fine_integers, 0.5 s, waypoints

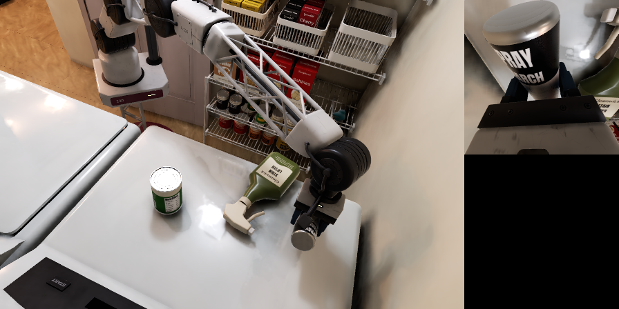R 1191 304 1034, 17 -19 -97, -76 -65 -1, 51. Camera 1381 -38 1661, -55 31 -78, 38 92 9
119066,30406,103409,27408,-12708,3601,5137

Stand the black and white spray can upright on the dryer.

120676,27347,106573,24597,-12364,8119,4153
